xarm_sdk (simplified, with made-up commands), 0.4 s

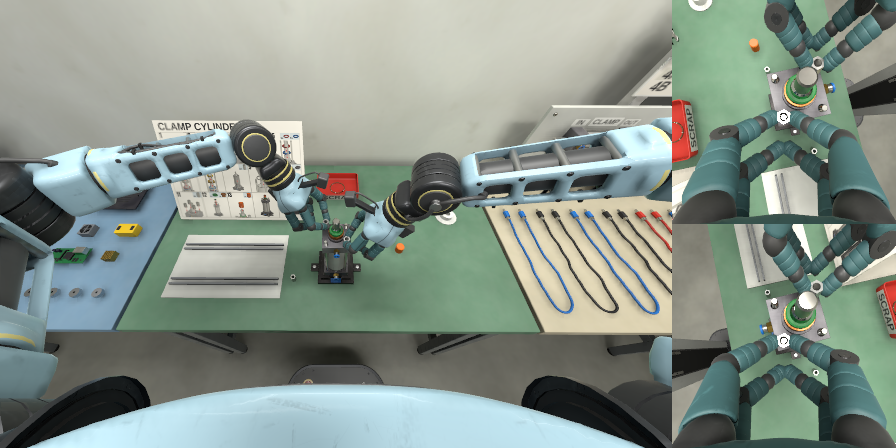R 386 -43 190, 10 44 -89, 98 -22 0, 7, tips 18 -12 131, 19 12 130, -19 6 128, -19 -5 128. L 440 42 188, -10 -44 -89, -98 22 0, 7, tips 19 11 130, 19 -12 131, -19 -5 128, -19 5 128. Base. Head 0 54. Camera 127 0 620, 58 0 -81, 0 -100 0
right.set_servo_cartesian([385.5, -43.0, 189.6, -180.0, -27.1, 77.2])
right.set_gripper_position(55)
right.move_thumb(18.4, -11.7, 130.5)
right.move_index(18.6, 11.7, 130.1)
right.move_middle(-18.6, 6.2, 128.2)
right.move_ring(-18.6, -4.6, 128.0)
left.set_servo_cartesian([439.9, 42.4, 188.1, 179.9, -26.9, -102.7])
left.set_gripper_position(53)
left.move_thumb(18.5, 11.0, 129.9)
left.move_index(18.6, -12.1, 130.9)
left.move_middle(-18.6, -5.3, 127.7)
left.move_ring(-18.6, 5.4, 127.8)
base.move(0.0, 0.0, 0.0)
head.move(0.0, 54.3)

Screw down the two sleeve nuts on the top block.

right.set_servo_cartesian([377.2, -37.8, 190.0, -179.8, -26.9, 45.2])
right.set_gripper_position(0)
right.move_thumb(18.4, 3.9, 123.1)
right.move_index(18.6, -9.5, 118.5)
right.move_middle(-18.6, -9.3, 119.4)
right.move_ring(-18.6, 10.9, 118.5)
left.set_servo_cartesian([449.0, 37.4, 187.9, 179.8, -26.9, -134.8])
left.set_gripper_position(0)
left.move_thumb(18.5, -3.3, 123.8)
left.move_index(18.6, 12.9, 117.9)
left.move_middle(-18.6, 11.2, 118.8)
left.move_ring(-18.6, -11.2, 118.8)
base.move(0.1, 0.0, 0.0)
